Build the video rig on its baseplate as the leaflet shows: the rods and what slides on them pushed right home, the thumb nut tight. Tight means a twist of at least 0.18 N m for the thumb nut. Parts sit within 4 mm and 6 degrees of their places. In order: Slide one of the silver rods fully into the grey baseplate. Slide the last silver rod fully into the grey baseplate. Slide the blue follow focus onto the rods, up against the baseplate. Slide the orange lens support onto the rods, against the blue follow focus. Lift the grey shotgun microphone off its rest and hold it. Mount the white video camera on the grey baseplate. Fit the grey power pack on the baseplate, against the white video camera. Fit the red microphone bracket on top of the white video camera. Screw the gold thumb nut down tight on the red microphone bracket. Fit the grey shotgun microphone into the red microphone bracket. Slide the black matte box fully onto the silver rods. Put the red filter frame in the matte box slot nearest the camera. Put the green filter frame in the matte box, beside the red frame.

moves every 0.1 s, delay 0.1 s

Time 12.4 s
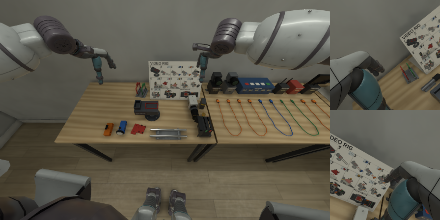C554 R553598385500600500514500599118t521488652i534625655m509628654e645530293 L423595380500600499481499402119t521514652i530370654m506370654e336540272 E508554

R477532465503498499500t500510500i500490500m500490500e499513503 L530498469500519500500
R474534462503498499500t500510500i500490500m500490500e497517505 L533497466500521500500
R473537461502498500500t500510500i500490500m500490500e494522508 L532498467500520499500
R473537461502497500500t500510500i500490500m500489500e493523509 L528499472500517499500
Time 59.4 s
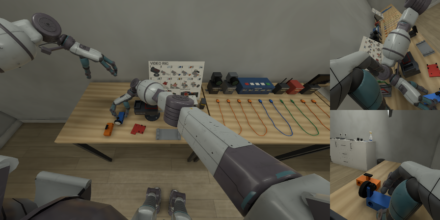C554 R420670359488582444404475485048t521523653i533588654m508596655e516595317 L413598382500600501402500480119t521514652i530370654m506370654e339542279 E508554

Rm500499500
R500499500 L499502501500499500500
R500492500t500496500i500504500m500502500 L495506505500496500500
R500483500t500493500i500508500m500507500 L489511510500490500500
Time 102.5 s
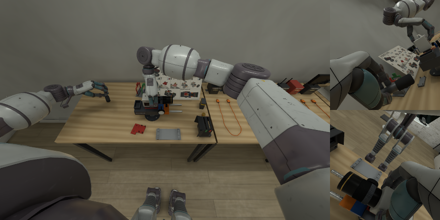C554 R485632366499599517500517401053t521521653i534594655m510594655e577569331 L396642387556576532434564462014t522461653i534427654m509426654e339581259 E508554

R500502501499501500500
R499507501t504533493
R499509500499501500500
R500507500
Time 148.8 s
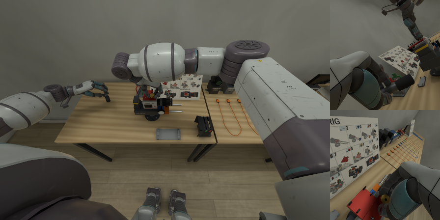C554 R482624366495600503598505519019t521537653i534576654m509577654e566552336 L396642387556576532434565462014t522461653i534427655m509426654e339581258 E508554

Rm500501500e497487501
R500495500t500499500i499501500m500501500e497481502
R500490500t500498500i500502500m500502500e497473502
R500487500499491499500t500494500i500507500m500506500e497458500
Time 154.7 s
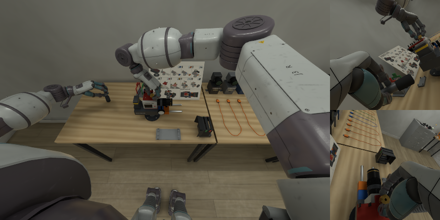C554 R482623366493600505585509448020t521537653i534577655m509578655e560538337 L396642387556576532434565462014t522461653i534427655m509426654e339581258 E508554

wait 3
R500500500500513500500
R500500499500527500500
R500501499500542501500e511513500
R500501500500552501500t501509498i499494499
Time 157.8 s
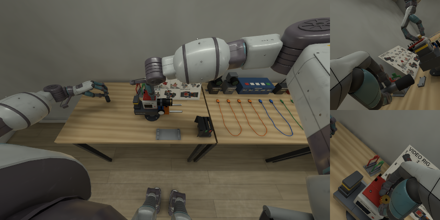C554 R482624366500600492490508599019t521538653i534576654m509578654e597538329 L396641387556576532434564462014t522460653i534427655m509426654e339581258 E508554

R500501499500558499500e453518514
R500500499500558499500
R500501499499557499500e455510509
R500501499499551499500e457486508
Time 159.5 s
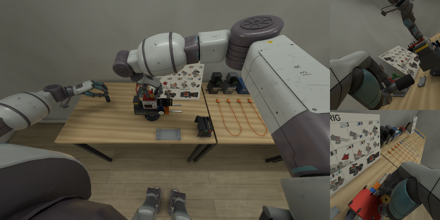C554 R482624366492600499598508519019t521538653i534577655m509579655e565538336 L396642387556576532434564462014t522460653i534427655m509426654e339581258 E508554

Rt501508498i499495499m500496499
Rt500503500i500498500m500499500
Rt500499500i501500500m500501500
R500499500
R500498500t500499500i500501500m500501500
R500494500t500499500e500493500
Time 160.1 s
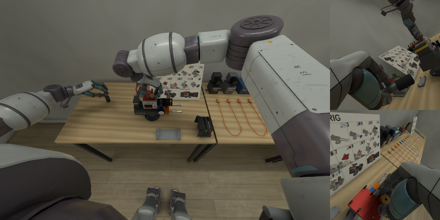C554 R482624366492600499598508519022t521537653i535578655m509580655e565538336 L396642387556576532434565462014t522460653i534427655m509426654e339581258 E508554

R499488499500498500500t500497500i499503500m500503500e498479499
R499486499500487500500t500493500i499508499m500506500e500468498
R500489500500474500500t500494500i499509499e508469496
R501495500500459499500i499505499e522483496
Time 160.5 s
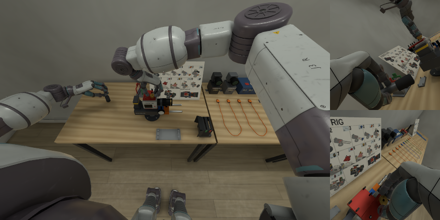C554 R482620366492600499596509526029t521533653i534582655m509583655e565530336 L396641387556576532434565462014t522460653i534427655m509426654e339581258 E508554

R500497501500448500500
R501500500500444500500i500499500
R501499501500443500500e543486489
R500499500500443500500
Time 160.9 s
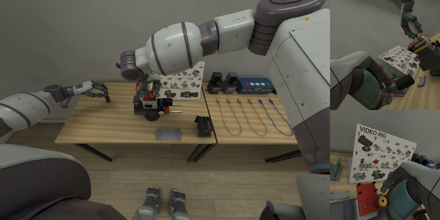C554 R482618366496600493557508582036t521530653i533587654m509586655e577524333 L396642387556576532434565462014t522460653i534427655m509426654e339581258 E508554

R500499499500443500500i500499500e546492485
R500500499500446501500e542494485
R501499500500450501500
R501500501500456502500e527497489
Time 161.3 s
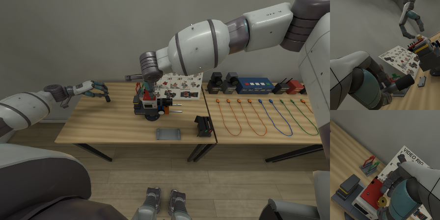C554 R482618366504600492478509597036t521530653i534586654m509586655e593519328 L396642388556576532434565462014t522460653i534427655m509426654e339581259 E508554

R500499502500463502500
R500499502500468501500
R500500501499469501500
R500500501499470501500
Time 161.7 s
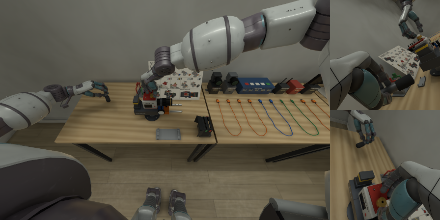C554 R482618366507600495428508569036t521530653i534586654m509586655e601517325 L396642387556576532434565462014t522460653i534427655m509426654e339581258 E508554

R500500501499472500500
R500500501499473500500e502511502
R501501501499472500500
R500501501500470500500
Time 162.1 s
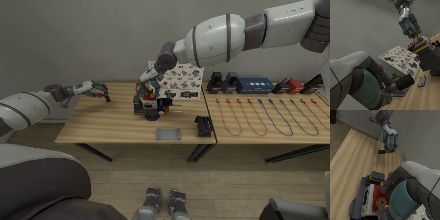C554 R482618366509600498406509533036t521530653i534586654m509586655e602519325 L396642387556576532434565462014t522460653i534427655m509426654e339581258 E508554

R500501501500468500500e499536505
R500500500499467500500
R500500500499464499500
R500502500500458498500e476527510
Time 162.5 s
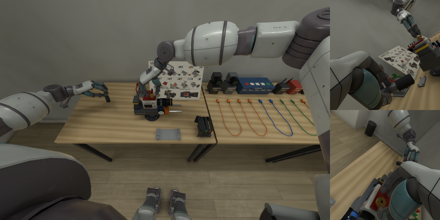C554 R482618366508600502401508487036t521530653i534586654m509586655e602533326 L395641387556576532434564462014t522460653i534427655m509426654e339581258 E508554

R499501500500453498500
R499500500500448498500e458513514
R500502500499445498500e452507515
R500500500500443498500
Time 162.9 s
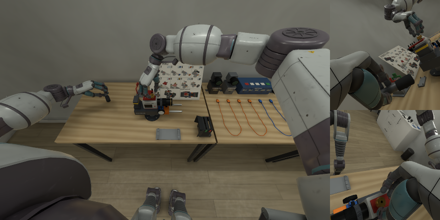C554 R482618366505600508432509428036t521530653i534586654m509586655e590543331 L396642387556577532434564462014t522460653i534427655m509426654e339581259 E508554

R499500500500443498500e451497511
R500500500501442497500
R500499500501442497500e459488506
R500500500501443497500
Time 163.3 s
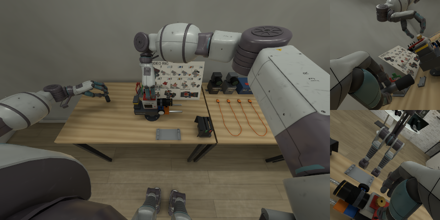C554 R482618366497600509509509401036t521530653i534586654m509586655e572543335 L396641387556576532434564462014t522460653i534427655m509426654e339581258 E508554

R501500501502445497500e474484502
R501504500502454497500
R501506501501466498500
R501510501501482498500e493497501
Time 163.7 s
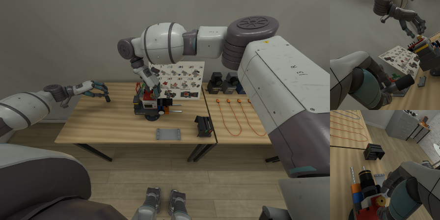C554 R482619366492600506576510436036t521530653i534586654m509586655e562538336 L396641387556576532434565462014t522460653i534427655m509426654e340581259 E508554

R501510501
R500508501
R500507500
hold
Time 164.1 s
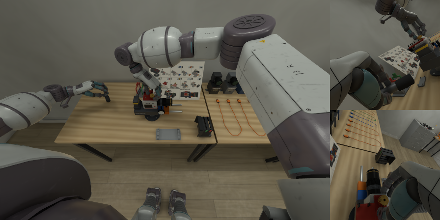C554 R482623366493600505585509448036t521530653i534586654m509586655e560538336 L396641387556576532434565462014t522460653i534427655m509426654e339581258 E508554

hold
hold
hold
R500501501
hold
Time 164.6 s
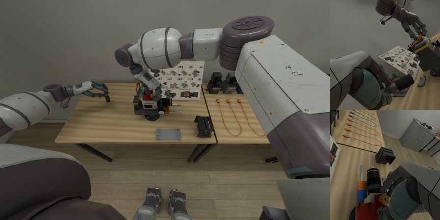C554 R482624366493600505585509448036t521530653i534586654m509586655e560539337 L396641387556576532434565462014t522460653i534427655m509426654e339581258 E508554

R501500501
hold
hold
hold
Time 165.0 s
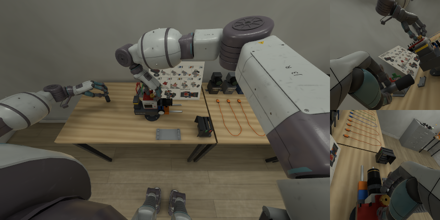C554 R482624366493600505585509448036t521530653i534586654m509586655e560539337 L396641387556576532434565462014t522460653i534427655m509426654e339581258 E508554

R499500500t500502500i500499500m500497499
R499499500t500504500i500496500m500494499
Rt500504500
Rt500504500i500496500m500496500
Rt500504500i500496500m500496500
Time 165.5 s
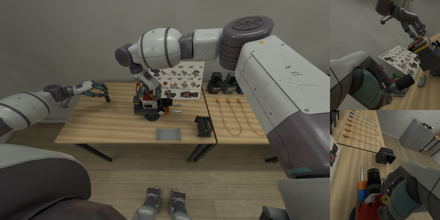C554 R482623366493600505585509448029t521533653i534583654m509581654e560539336 L396641387556576532434565462014t522460653i534427655m509426654e339581258 E508554

Ri500496500m500496500
Rt500503500i500496500m500501500
Rt500499500i500496500
Rt500501500i499500500m500499500
Rt501505499i499499499m500496499
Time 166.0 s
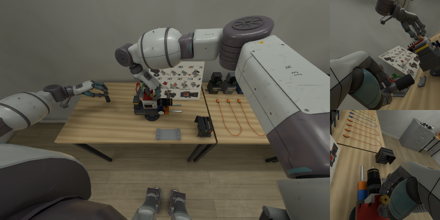C554 R482623366493600505585509448023t521536653i534578655m509580654e560539337 L396641387556576532434565462014t522460653i534427655m509426654e339581258 E508554

R500501500500502500500
R499501499500513500500t501505499i500497499m500496499
R499500499500526501500t500506499e504508499
R500500499500541501500
R500500500500552501500t500508498i499496499m499496499e518514498
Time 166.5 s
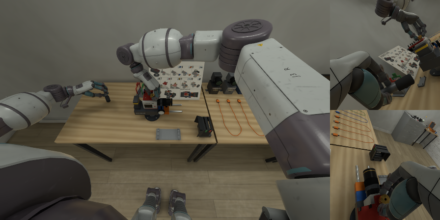C554 R482624366494600507574509433020t522538653i534578654m509578654e561541337 L396642387556576532434565462014t522460653i534427655m509426654e339581259 E508554

R499501499499556502500m499495498e526513498
R499500499500557502500t501510497i499496499m500495498
R499500499500557502500i499495499e540509494
R499500499500557502500
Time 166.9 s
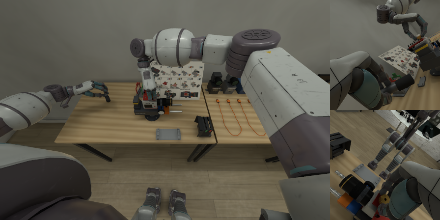C554 R482624366501599510503510401019t522538653i533578654m509578654e571546335 L396642387556576532434565462014t522460653i534427655m509426654e339581258 E508554

R499500500500557502500e548500489
R499500500500556502500
R499500500500553502500e544489486
R499500500501549503500
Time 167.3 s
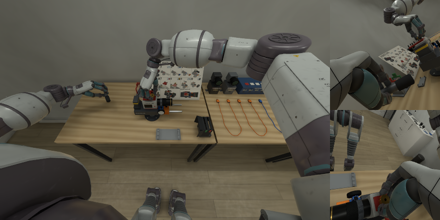C554 R482624366508599507428511431019t522537653i533577654m509577654e589546331 L395641387556576532434565462014t522460653i534427655m509426654e339581258 E508554

R499500500501544503500e530477489
R499500499501537502500
R499500500501533502500
R499500500501532502500e505467495
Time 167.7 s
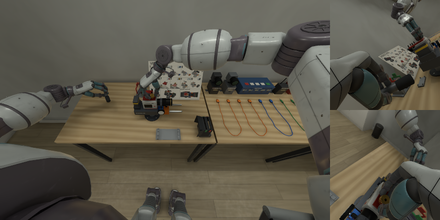C554 R482624366510600501401510490019t521537653i533577654m509577654e601537327 L395641387556576532434565462014t522460653i534427655m509426654e339581258 E508554

R499500500500530501500
R498500500500528501500e496473498
R498500500500527500500e503497499
R499500500501528500500i500498499m500497499e510522499
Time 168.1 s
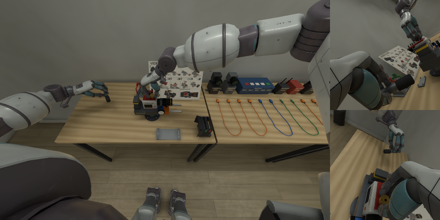C554 R482624366508600497407509535020t521537653i533576654m509577654e602524326 L396642387556576532434565462014t522460653i534427655m509426654e339581259 E508554

R499501500501532500500e509531499
R499500500501535500500
R499500500501537500500
R498501500501541500500e485511508
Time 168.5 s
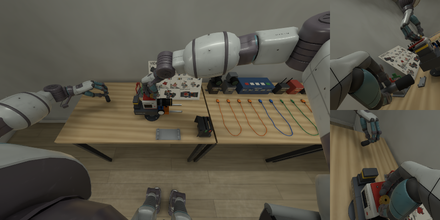C554 R482624366506600493432509573020t520537653i534577654m509578654e604533325 L395641387556576532434565462014t522460653i534427655m509426654e339581258 E508554

R499500501500545500500
R499501501500549499500e468510513
R499501501500554499500e459510515
R499500500500557499500 Lt500483495m499508497
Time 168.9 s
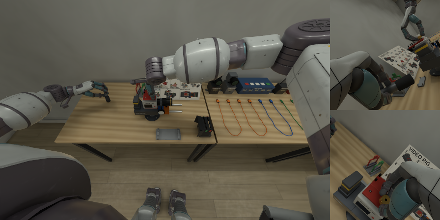C554 R482624366499600491490509599019t520537653i534576654m509578654e597538329 L395642387556576532434564462014t522460653i534427655m509426654e339581259 E508554

R499501500500558499500e453518514
R499500500500558498500
R499501499499557498500e453509509
R499501499499551498500t504510498m499494498e457486508
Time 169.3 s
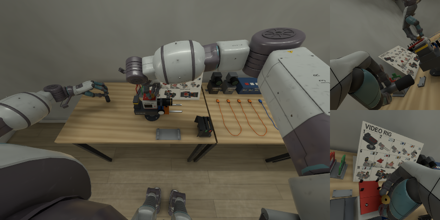C554 R482624367492600495567509573019t520538653i534577654m509578654e580545334 L396641387556576532434564462014t521461653i534427655m508426654e339581259 E508554

R499500500499542498500e464474505
R500500499499528498500e476480503
R500500500499512499500
R500500500499503499500
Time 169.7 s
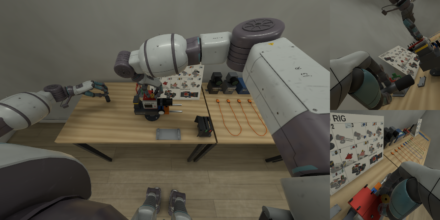C554 R482624367491600499597509521019t522539653i534578654m509578654e566539336 L396642388556576532434565462014t521461653i534427655m508426654e340581259 E508554

hold
hold
Rt500506498m500496498
R500499500500500500500t500502500i500499500m500499500
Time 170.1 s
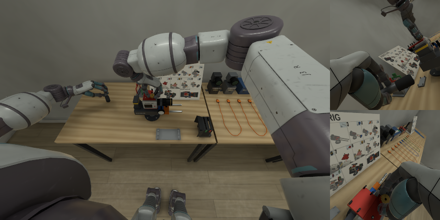C554 R482624366492600499598509519019t523539653i534578654m509578654e565538336 L396641387556576532434565462014t521461653i534427655m508426654e339581258 E508554

Rt500499500i500501500m500501500
R500498500
R500493500t500499500i500501500m500501500
R500488500500498500500i500501500m500501500
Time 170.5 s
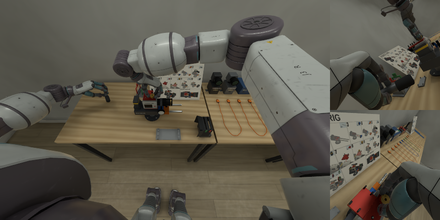C554 R482624366491600499598509519022t522537653i534579654m509579654e565538336 L396641387556576532434565462014t521461653i534427655m508426654e339581258 E508554

R500488500500487500500t500497500i500504500m500503500
R500491500500473500500t500494500i500506500m500506500e511481498
R500494500500459500500e520476496
R500497500500449499500e529477493
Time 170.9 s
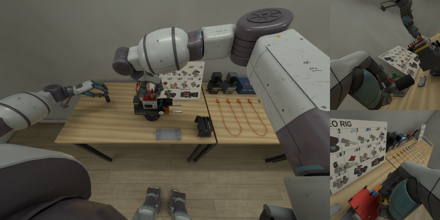C554 R482619366492600497592509537029t522534653i534583654m509583655e568533336 L396642387556576532434565462014t521461653i534427655m508426654e339581258 E508554

R500499500500444500500t499498500
R501500500500442500500e543484489
R501500500500442500500
R500499500500443501500e546491486
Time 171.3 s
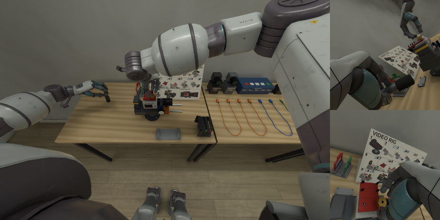C554 R482619367498600492538508592035t521530653i534586654m509586655e582525333 L396642388556576532434565462014t521461653i534427655m508426654e340581259 E508554

R500499500500447501500
R501500499500450501500e535495486
R501500500500456501500
R500499501500463502500e514486491
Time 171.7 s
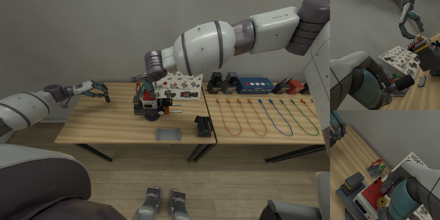C554 R482619366505600493461509592035t521530653i534586654m509586655e597521327 L395641387556576532434565462014t521461653i534427655m508426654e339581258 E508554

R500501501499467501500
R500499502499469501500
R500500501499471501500
R501500501499472501500
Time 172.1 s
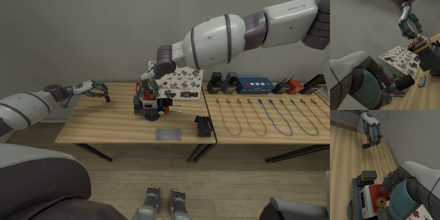C554 R482619366508600496420509560035t521530653i534586654m509586655e601516324 L396642387556576532434565462014t521461653i534427655m508426654e340581259 E508554

R501500501499473500500e502511501
R500501501499473500500
R499500500500470500500e502531504
R500502500500468500500
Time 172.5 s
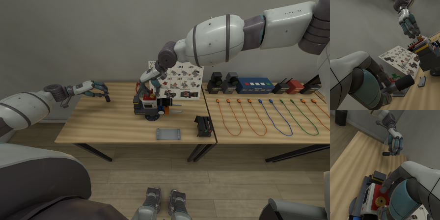C554 R482618367509600499403509523035t521530653i534586654m509586655e602522325 L396641388556576532434565462014t521461653i534427655m508426654e339581259 E508554

R500501501500467499500
R500501500499464499500e485531509
R500501500499458499500
R500501500500453498500e467522513
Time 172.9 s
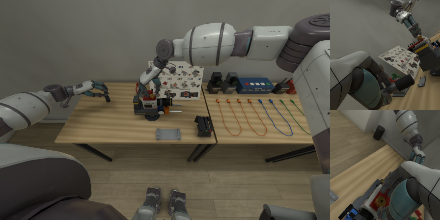C554 R482618366508600503404509474036t521530653i534586654m509586655e600536327 L395641387556576532434564462014t521461653i534427655m508426654e339581258 E508554

R499501500500448498500e457513514
R499500500500444498500
R499501499500443497500e449503513
R500501499500443497500e450496511
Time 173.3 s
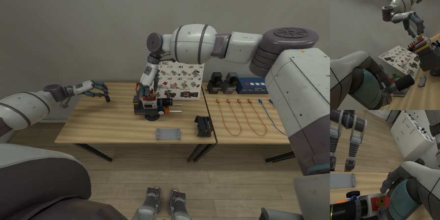C554 R482618367503600509448509415036t521530653i534586654m509586655e585544332 L396642387556576532434564462014t521461653i534427655m508426654e339581259 E508554

R500499500500442497500
R500500500501442497500e459489506
R500501500501443497500 Lt502483495
R501500501501445497500e475484502
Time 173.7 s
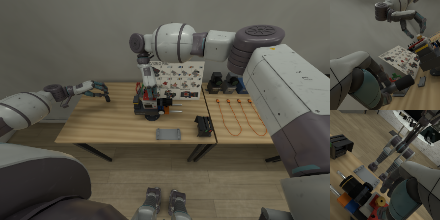C554 R482619366495600508530509405036t521530653i534586654m509586655e568542336 L396642387556576532434564462014t521461653i534427655m508426654e339581258 E508554

R501503500501454497500
R501506501502466498500
R501510501501482499500
R501510501501494499500
